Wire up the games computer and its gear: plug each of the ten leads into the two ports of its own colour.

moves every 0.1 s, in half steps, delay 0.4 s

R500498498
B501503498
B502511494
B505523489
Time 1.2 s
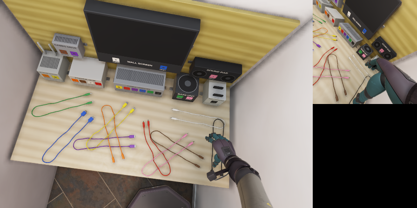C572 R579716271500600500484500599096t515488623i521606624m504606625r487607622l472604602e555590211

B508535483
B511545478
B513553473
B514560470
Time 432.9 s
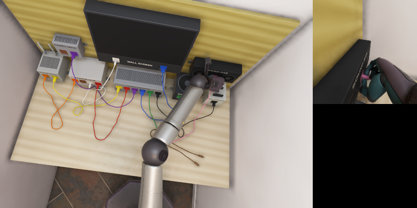C572 R596737367508583555599499486005t517532606i518562607m507543573r490540562l479539557e516691265

R497468460500498500500
R493468442500494500500r500500499
R491472412500490500500r500500498
R488478388500488500500r500500498
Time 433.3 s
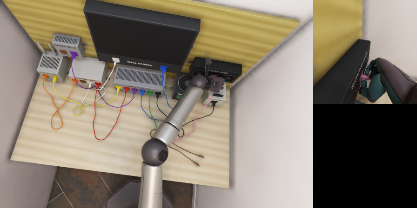C572 R596737366508583555599499486007t517531606i518563608m506543574r490540567l478539559e516690265

R485480368500486500500r500500498
R483482358500486500500
R480484355500482502500
R474492356498478502500
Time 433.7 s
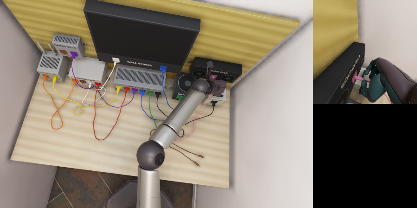C572 R596732359507583555599499489006t517531606i518563608m506543574r490540568l478539559e510681261

R462504363498470502500
R446520375498462500500
R432534398498456500500
R424542423500452500500
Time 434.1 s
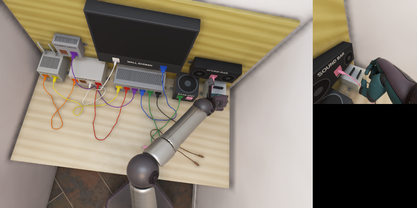C572 R593729338503583556600499497006t517531606i518563608m506543574r490540567l478539559e504662247

R424542445500454500500
R431538456500456500500
R435536463500460500500
R437534467500460500500
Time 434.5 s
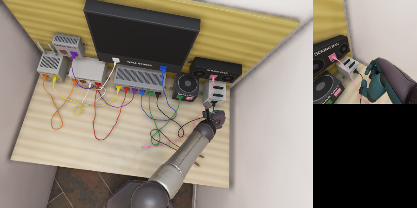C572 R585731317492583555599500515006t517531606i518563608m506543574r490540567l478539559e510645227

R438534469500460500500
R433538466500458500500
R426542463500456502500
R420546460500452502500
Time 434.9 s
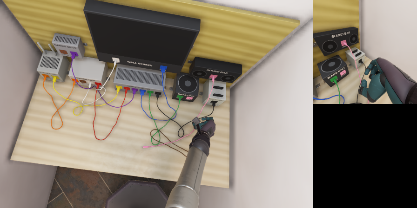C572 R573738309479583551592500538006t517531606i518563608m506543574r490540567l478539559e525639212

R417548457500450502500
R415548457500448502500
R415550457502448502500
R415550457502448502500
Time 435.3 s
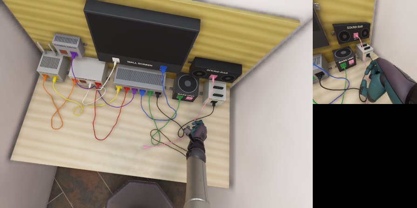C572 R563745303469584544581499558006t517531606i518563608m506543574r490540567l478539559e540640203

R415550457502448502500
R415550457500448502500
R415552457500448500500
R417556459500448500500
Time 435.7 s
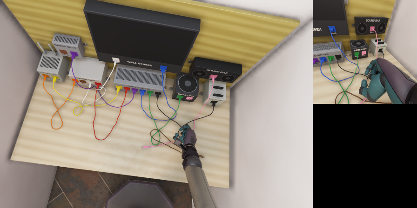C572 R549753296457584534562500578006t517531606i518563608m506543574r490540567l478539559e557647196

R422562462500448500500
R431566466500450500500
R445570475500454500500
R461566482500462500500
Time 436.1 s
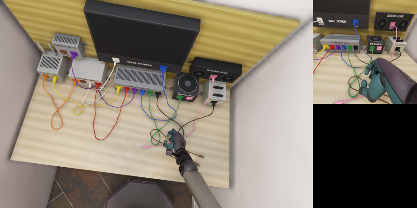C572 R535761289449584521537500593006t517531606i518563608m506543574r490540567l478539559e572657193

R479560490500472500500
R491544496500482500500
R497526497500490500500
hold
